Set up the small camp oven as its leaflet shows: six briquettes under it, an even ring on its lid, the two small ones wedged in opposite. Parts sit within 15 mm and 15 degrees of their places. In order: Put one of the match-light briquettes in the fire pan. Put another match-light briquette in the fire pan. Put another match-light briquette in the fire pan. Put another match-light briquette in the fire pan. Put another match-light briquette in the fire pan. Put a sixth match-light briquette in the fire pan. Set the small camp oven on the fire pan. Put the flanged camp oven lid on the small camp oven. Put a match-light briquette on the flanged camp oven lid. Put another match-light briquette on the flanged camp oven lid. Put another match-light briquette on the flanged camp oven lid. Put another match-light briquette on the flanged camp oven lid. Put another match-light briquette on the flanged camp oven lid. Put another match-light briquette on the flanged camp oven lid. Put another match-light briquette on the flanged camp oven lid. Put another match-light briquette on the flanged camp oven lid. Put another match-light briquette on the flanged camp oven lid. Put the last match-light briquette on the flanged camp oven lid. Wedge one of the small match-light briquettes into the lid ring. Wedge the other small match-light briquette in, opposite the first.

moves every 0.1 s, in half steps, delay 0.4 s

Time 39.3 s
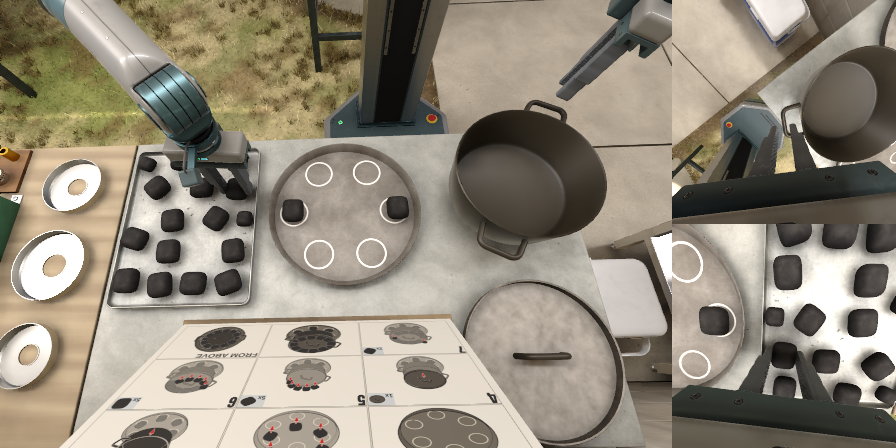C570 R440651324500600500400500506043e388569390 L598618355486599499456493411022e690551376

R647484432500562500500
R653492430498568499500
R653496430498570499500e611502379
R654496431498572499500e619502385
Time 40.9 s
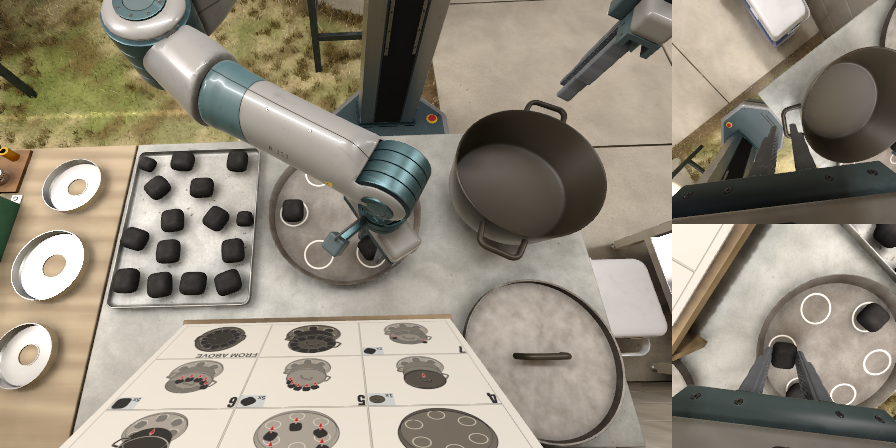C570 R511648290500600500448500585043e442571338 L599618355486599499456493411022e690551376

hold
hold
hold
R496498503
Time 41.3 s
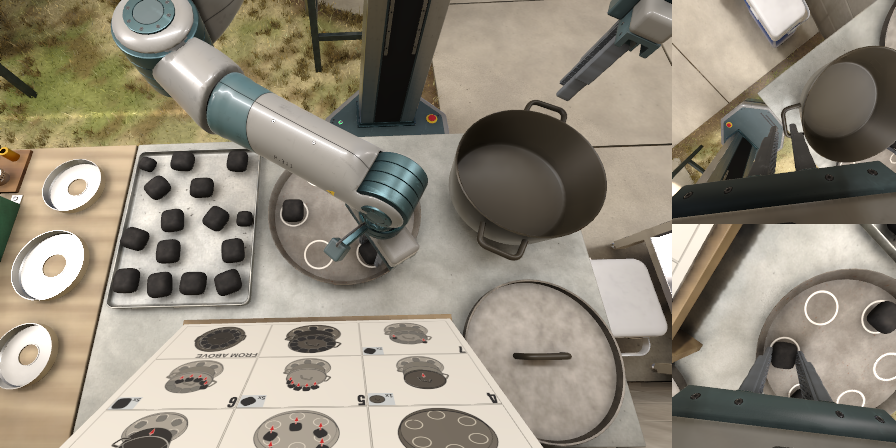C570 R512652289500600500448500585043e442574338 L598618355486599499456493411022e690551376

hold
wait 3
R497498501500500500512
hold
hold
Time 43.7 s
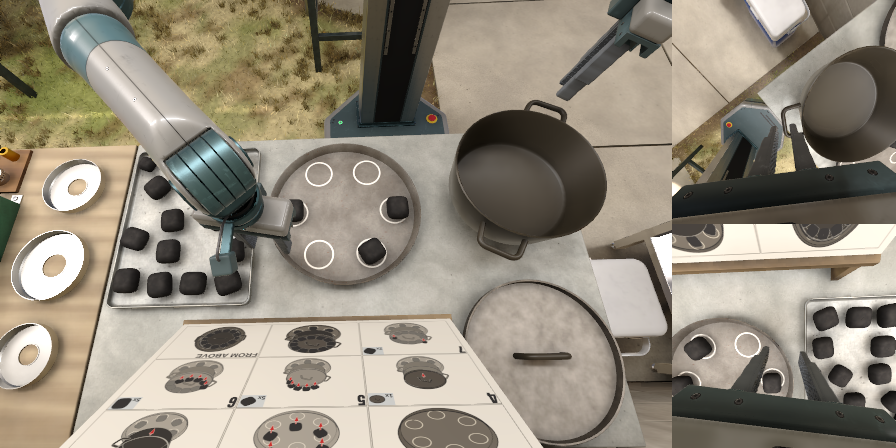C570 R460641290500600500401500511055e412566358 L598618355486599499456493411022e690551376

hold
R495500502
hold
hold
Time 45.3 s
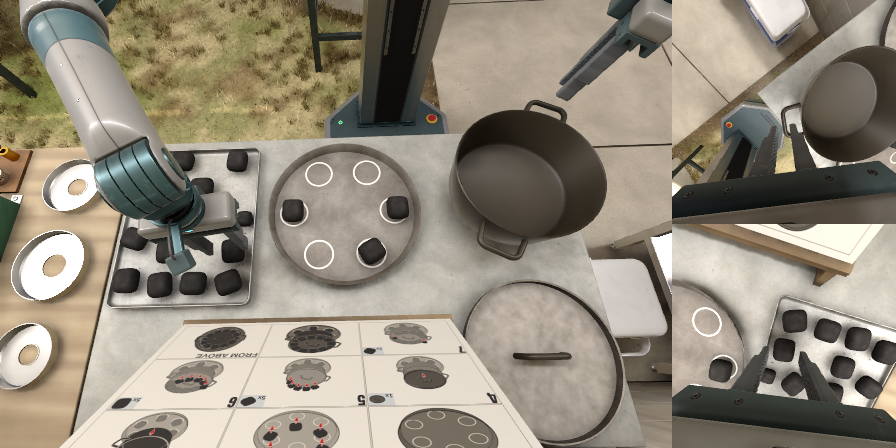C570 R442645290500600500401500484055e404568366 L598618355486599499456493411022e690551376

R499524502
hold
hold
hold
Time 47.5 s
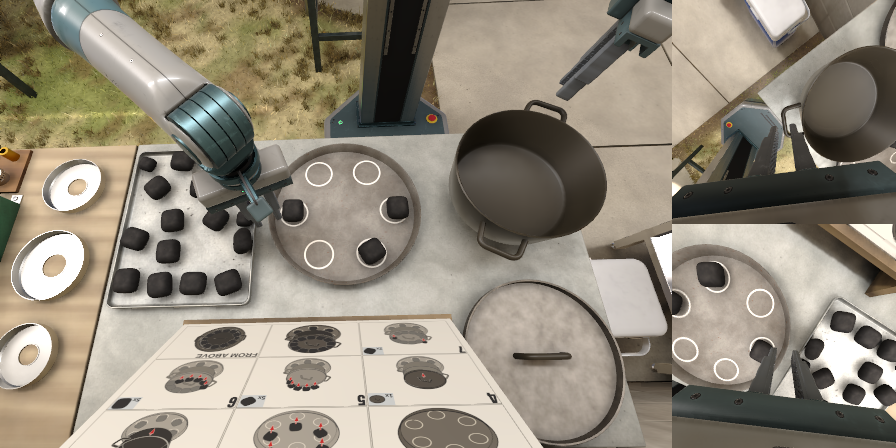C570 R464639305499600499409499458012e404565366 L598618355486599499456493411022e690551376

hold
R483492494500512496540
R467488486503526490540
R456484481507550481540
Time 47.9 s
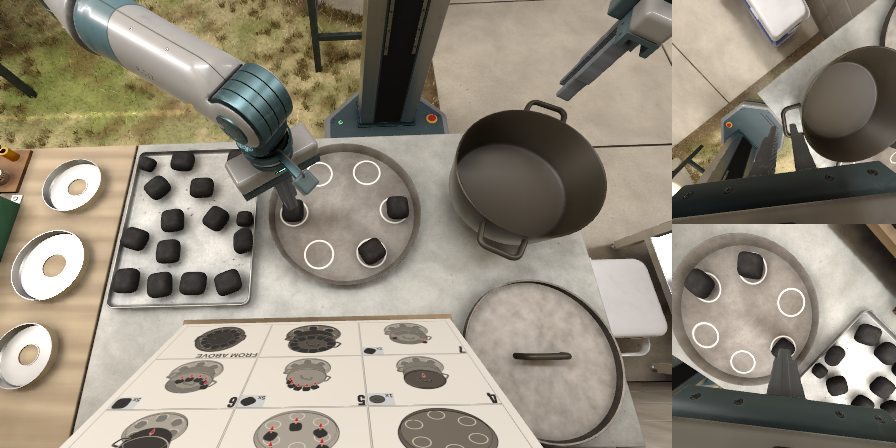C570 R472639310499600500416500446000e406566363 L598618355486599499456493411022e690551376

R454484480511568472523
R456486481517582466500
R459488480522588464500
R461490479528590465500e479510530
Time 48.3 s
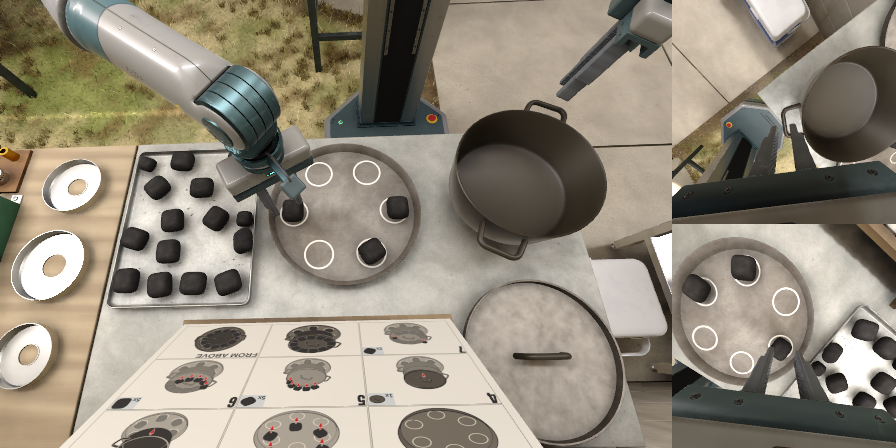C570 R469638309503600501412503453047e405566365 L598618355486599499456493411022e690551376

R461492479533590465500
R461492479536588467500
R461496481542586469500
R461496481546584469500
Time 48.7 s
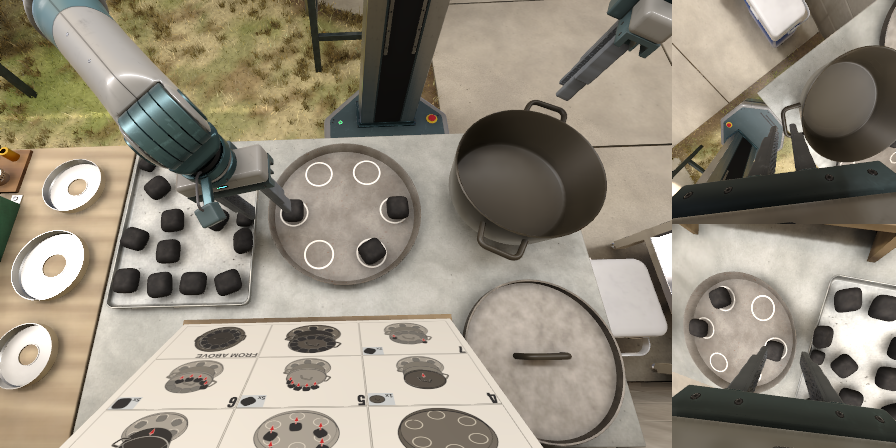C570 R462637305522597505403522497060e400568371 L598618355486599499456493411022e690551376

R462498481551580469500
R462502481557578470500
R462502481561574472500
R461504479565572472500
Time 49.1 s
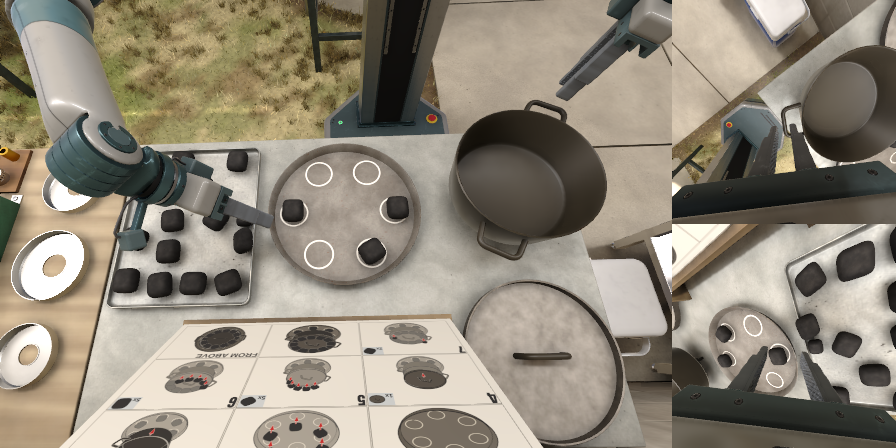C570 R456636302543590509419534548060e397570375 L598618355486599499456493411022e690550376

R457508479564566474500
R455512478554552480500
R454514480540536486500
R470510485524520492500
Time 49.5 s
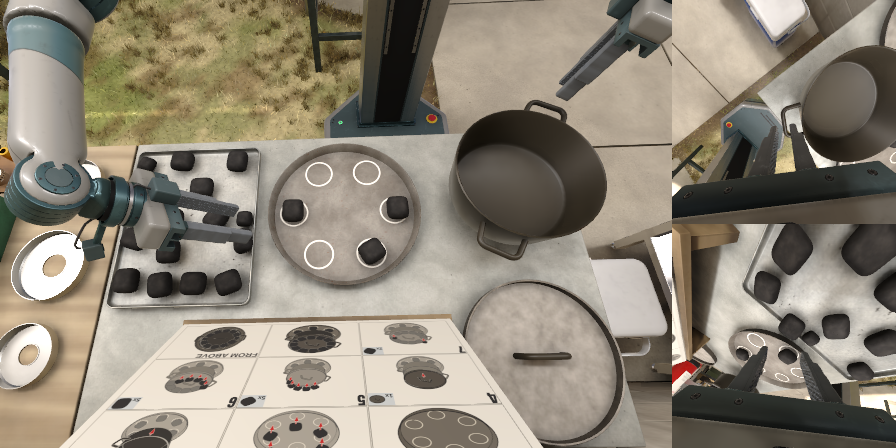C570 R450636298562577513454523586060e398574375 L598618355486599499456493411022e690550376

hold
hold
hold
R501498503
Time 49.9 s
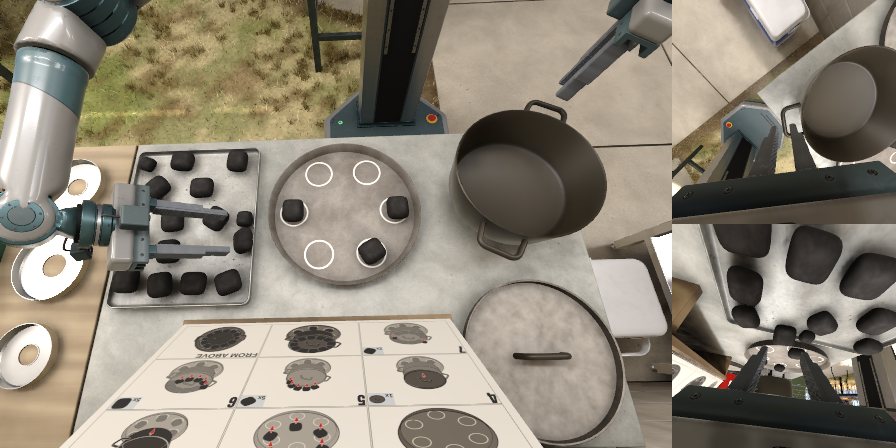C570 R442639295575565514482499598060e403579369 L598618355486599499456493411022e690550376

hold
R503500504499500502494
R512508504497500505500
R523516507496500507500
R538528510496500507500
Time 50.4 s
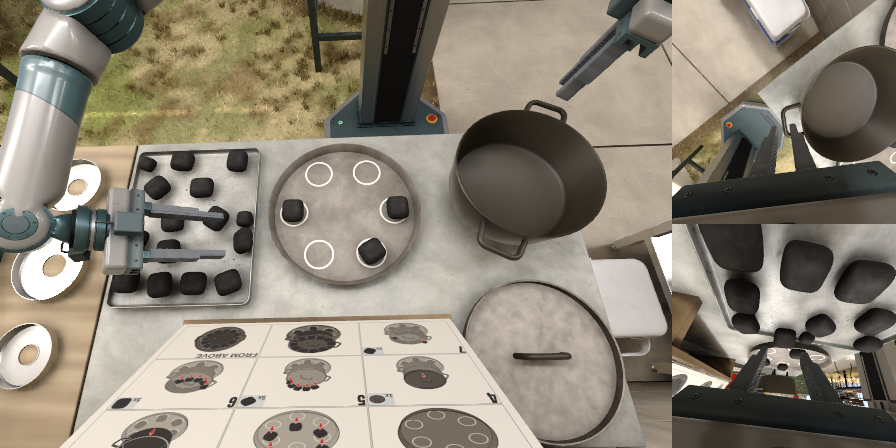C570 R441639294576564515484496599060e406580366 L598618355486599499456493411022e690550376

R546536511
R542536510
R536530509
R523518507
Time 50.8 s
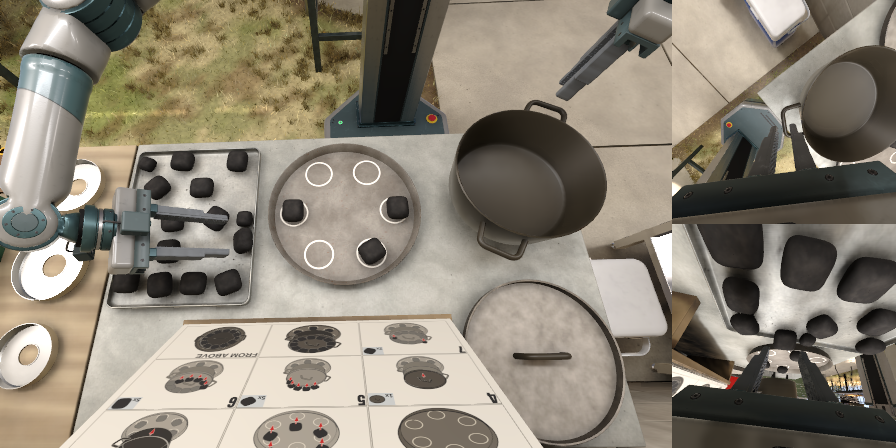C570 R443641294574566514484496599054e405580367 L598618355486599499456493411022e690550376

hold
hold
hold
hold
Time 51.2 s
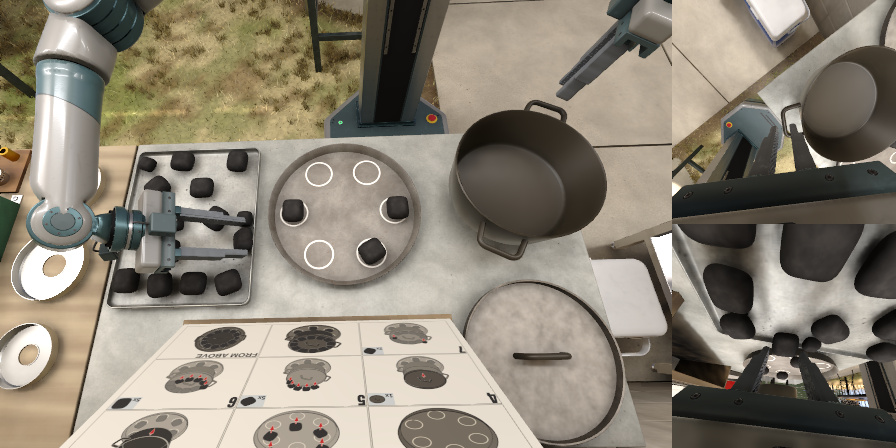C570 R449647295573567514484497599054e404582369 L598618355486599499456493411022e690550376

R502498501500500500460
R502498501500500500460
R501498503500500500460
R501498503500500500490
R501498503500500500490
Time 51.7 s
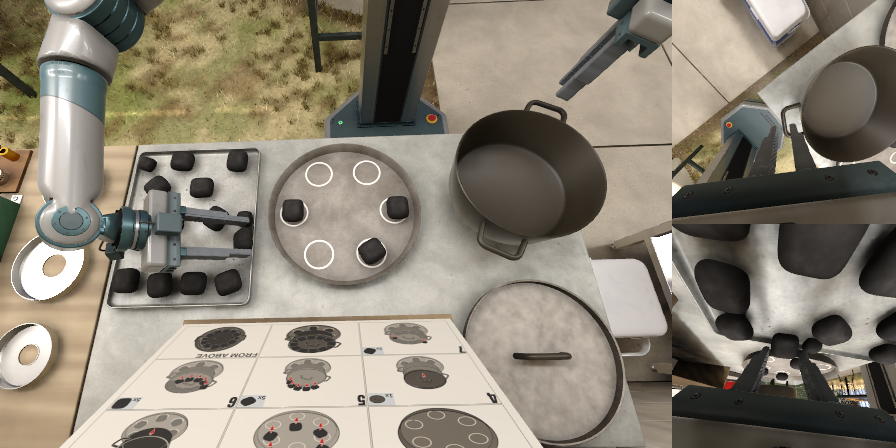C570 R450648296573567513485497599054e403583370 L598618355486599499456493411022e690550376

R501498503500500500490
R501484503
R501460503
R516440512496498503500
R547434532491492509500
R576440553484486514500e462458541
R599460571472474526500e464456542
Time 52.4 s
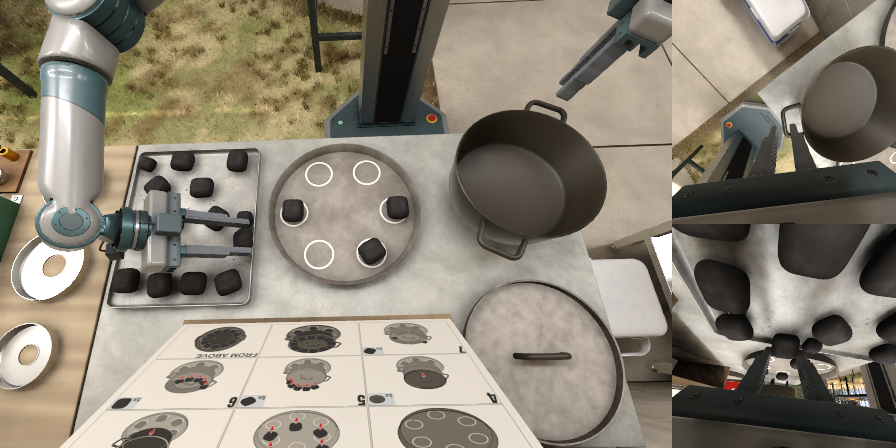C570 R450647296573567514485497599047e404583370 L598618355486599499456493411022e690550376

R611482582463464535500e474460530
R623496590456452543500e488462510
R628502592455446547500
R631504596457440550500
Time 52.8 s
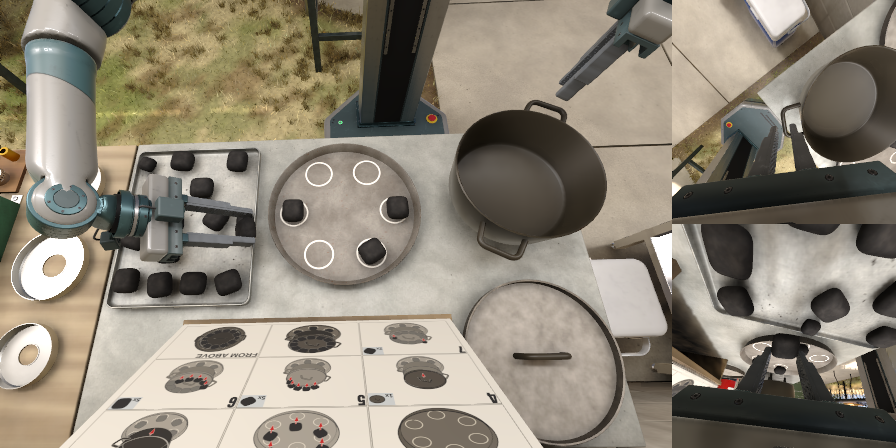C570 R456638299570570513481500598047e399577374 L598618355486599499456493411022e690550376

R631502596464438551500
R631500596467434553500
R628504594473434554500e621468368
R627514591479442548500
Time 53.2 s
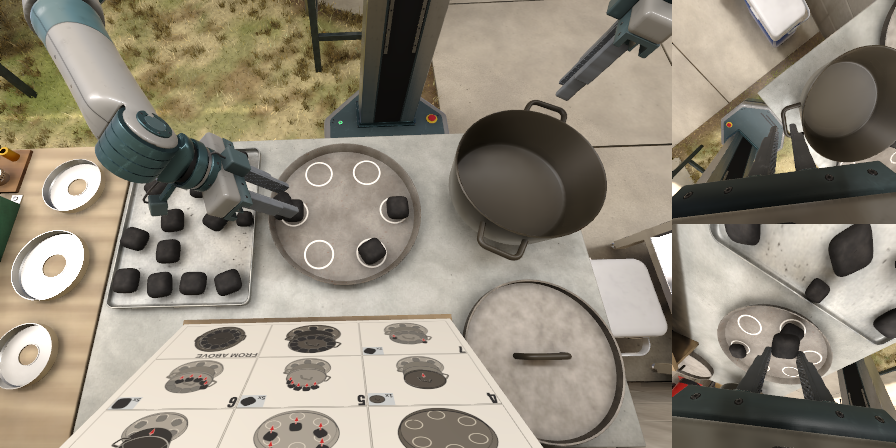C570 R474637312549586510458514590047e396571377 L598618355486599499456493411022e690550376

R619528585485454539500
R588550566492470525500
R553568542496484513500
R523568520
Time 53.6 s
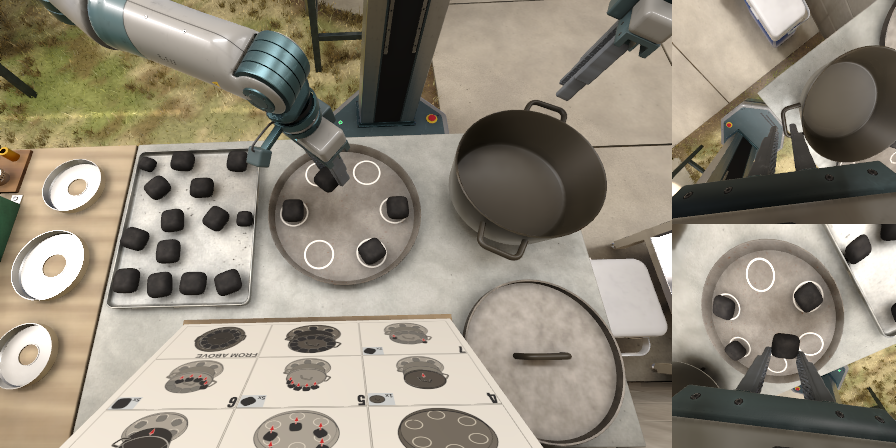C570 R496638327519598504426512566047e407567363 L598618355486599499456493411022e690550376

R507556508
R501534503
hold
hold
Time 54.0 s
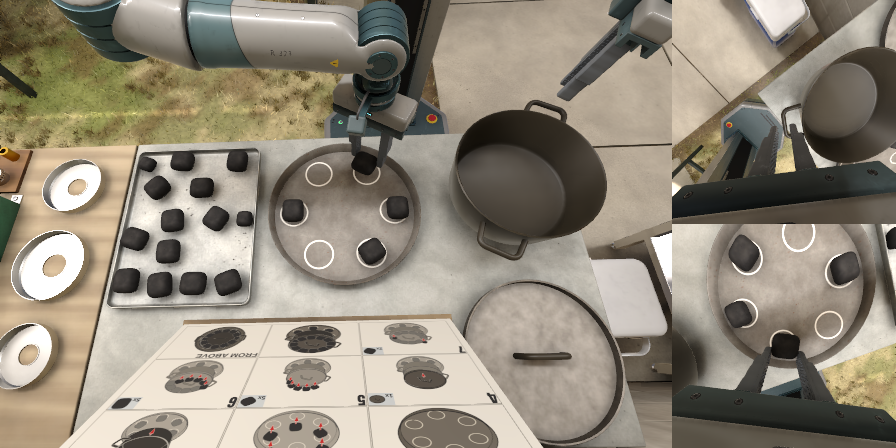C570 R511645338500600500413500549047e427568346 L599618355486599499456493411022e690551376

hold
hold
R501500503500500500510
R501500503500500500508
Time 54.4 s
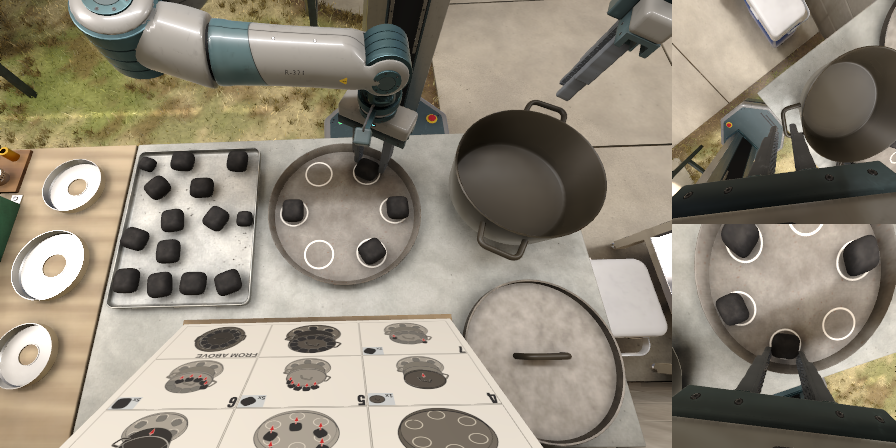C570 R512652339500600500412500548047e429572346 L598618355486599499456493411022e690551376

R499496502
R499478502
R492458503
R465440503500496500500
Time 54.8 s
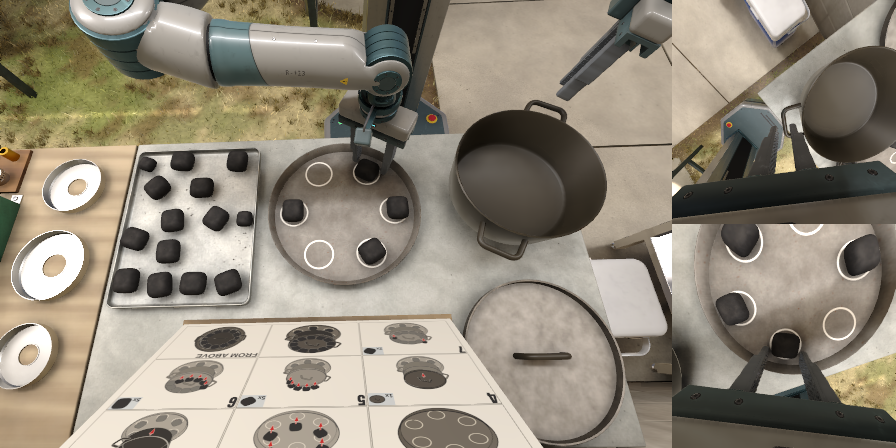C570 R513652339500600500412500548055e429572345 L598618355486599499456493411022e690551376

R429434503500492500500
R390448506500484500500e399460573
R365468507500478500500e385466593
R352484507500472500500
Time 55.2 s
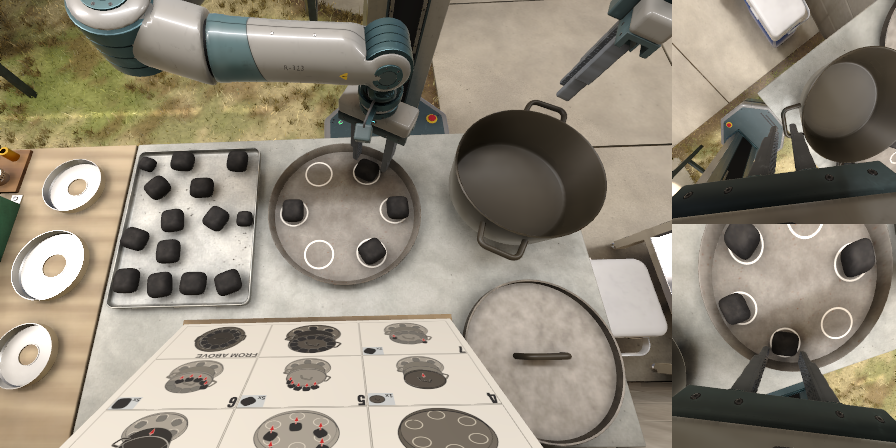C570 R512649339500600500412500548055e429571345 L598618355486599499456493411022e690551376

R345494506502470501500
R345496506502468501500
R344498508502468501500
R343498507499468502500
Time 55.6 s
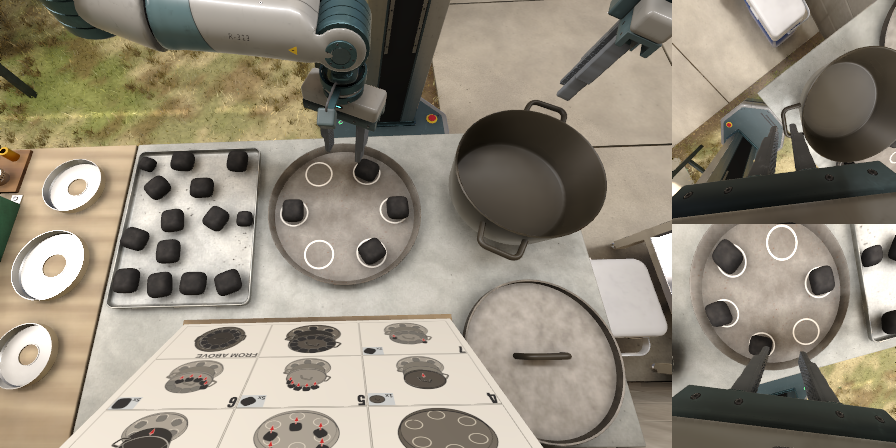C570 R495641340500600499408500540055e415564355 L598618355486599499456493411022e690550376

R343500507499468502500e424494632
R347504507499470502500
R360508509499476502500
R388516505499484502500
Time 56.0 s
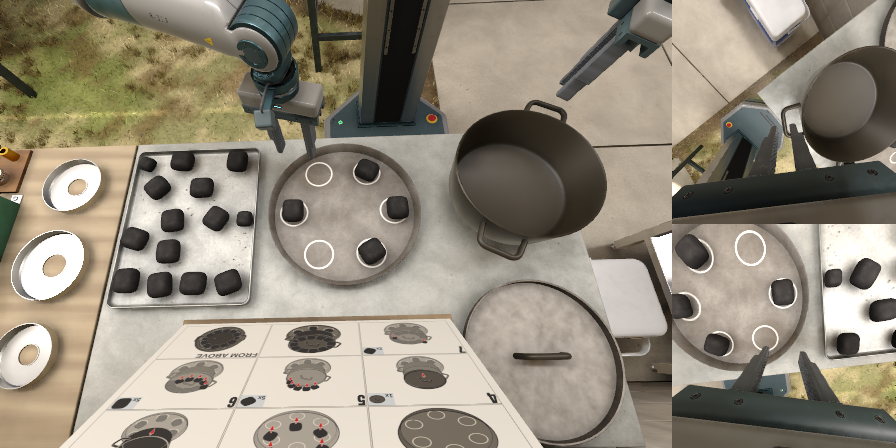C570 R470641340501600500403501523055e397564376 L598618355486599499456493411022e690551376

R421522506
R456520503
hold
hold
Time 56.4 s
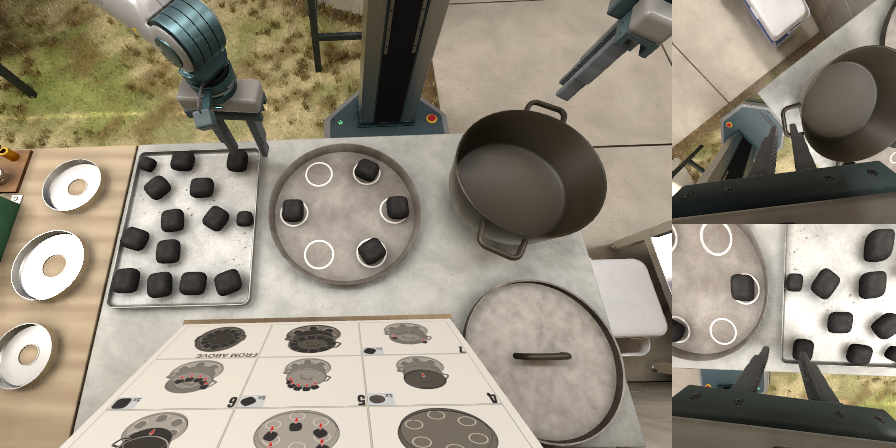C570 R446642341501600500400501508055e385563397 L598618355486599499456493411022e690551376

hold
hold
R500516504500498500500
R500534504
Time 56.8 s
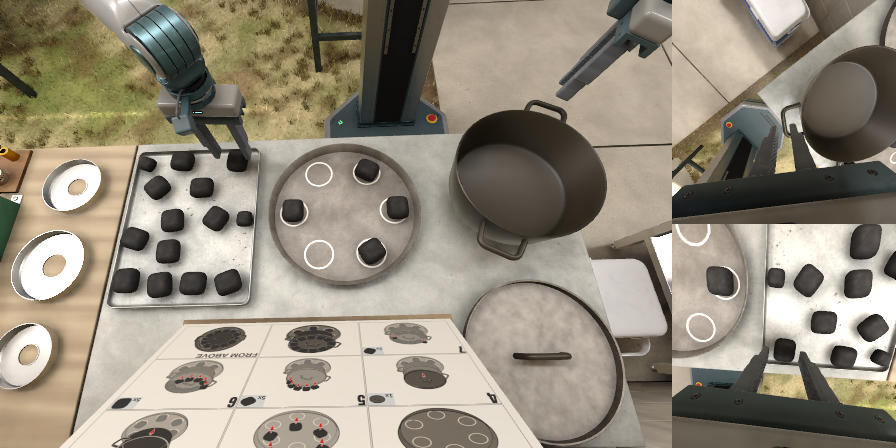C570 R439645342500600500400500505055e383564404 L598618355486599499456493411022e690551376

R499542502
R499538502
R502524501
R501512503
hold
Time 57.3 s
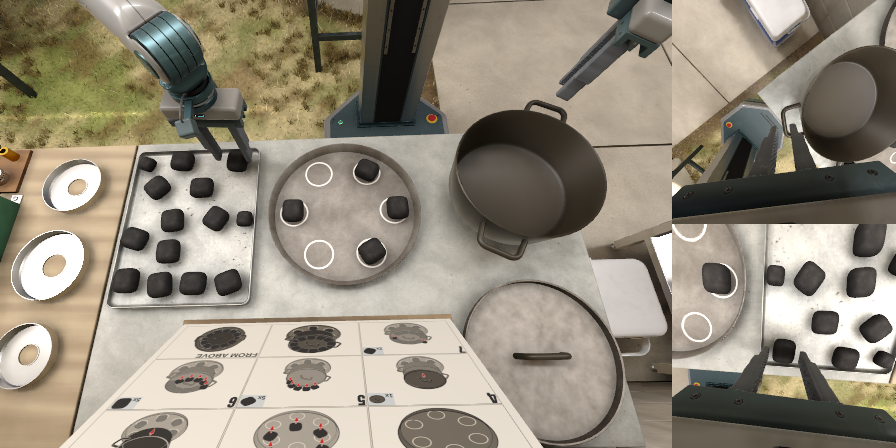C570 R438648342500600500400500504055e383565404 L598618355486599499456493411022e690550376

hold
hold
R502498501500500500460
R502498501500500500460
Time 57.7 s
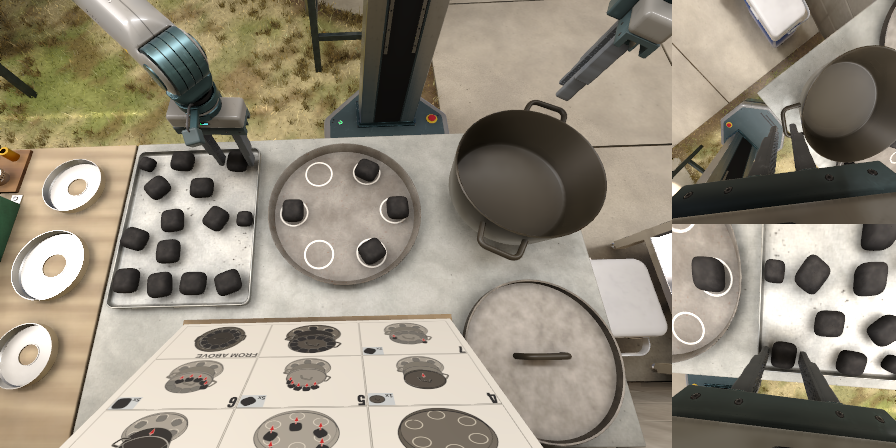C570 R438652342500600500400500504055e383566404 L598618355486599499456493411022e690550376

R502498501500500500460
R501498503500500500490
R501498503500500500490
R501498503500500500490
R502484501
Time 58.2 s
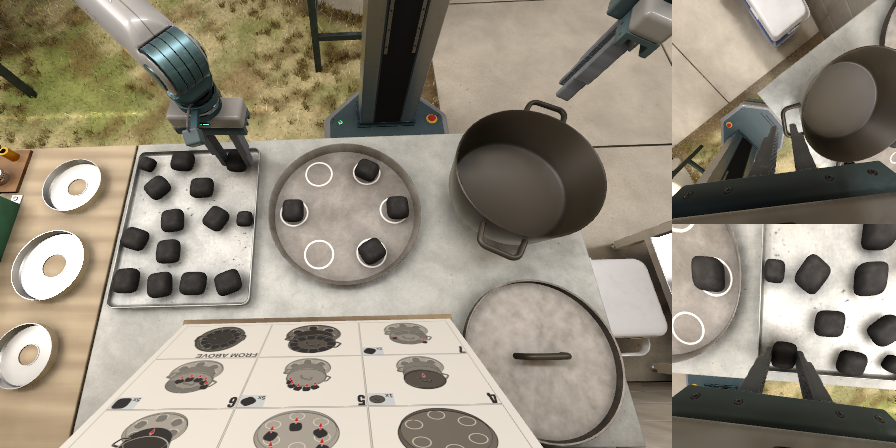C570 R438652342500600500400500504043e383566404 L598618355486599499456493411022e690550376

R502460501
R515438483499492502500
R544428452499480502500e523478435
R575436421500458500500e543478390
R598456392500436500500e565482358
R611478379500418500500e581490346
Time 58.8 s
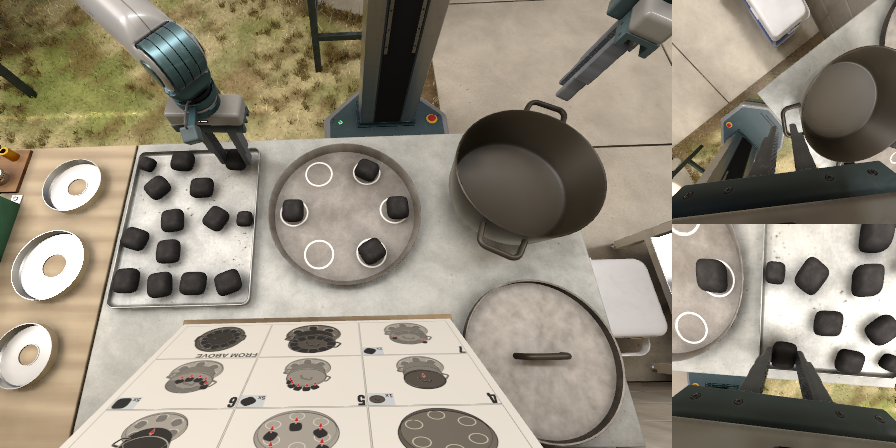C570 R438649342500600500400500504043e383566404 L598618355486599499456493411022e690550376

R616490372500408500500e594496346
R619494371498404499500e604498353
R619496371498404499500e613498362
R619502371497410501500
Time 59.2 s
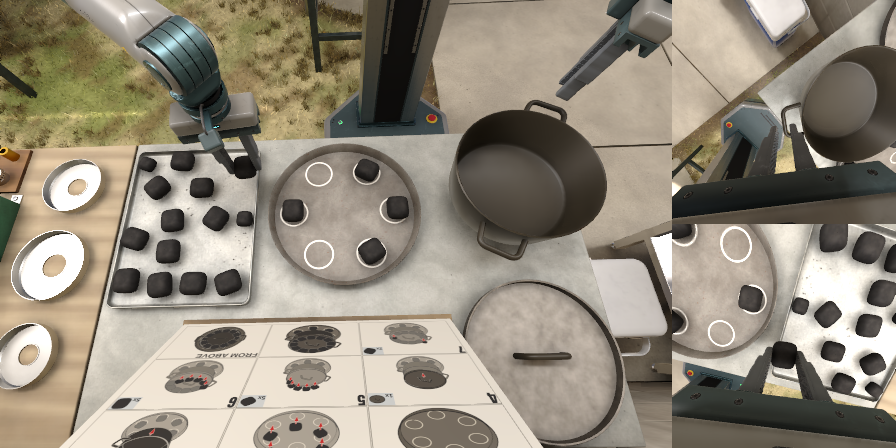C570 R450640329500600501402500480043e388563391 L598618355486599499456493411022e690550376

R618512373497420501500
R602530392496438500500
R574552423496462498500
R542562456
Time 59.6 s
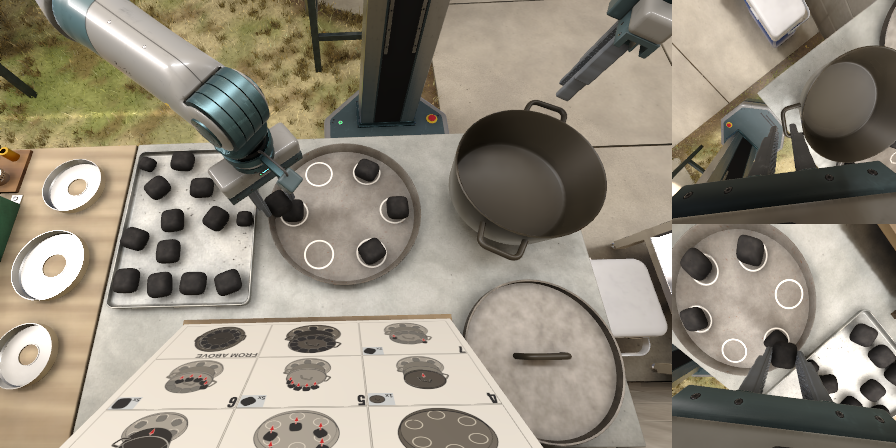C570 R468640308500600502426501433043e404562367 L598618355486599499456493411022e690550376

R517558479
R504544493
hold
hold
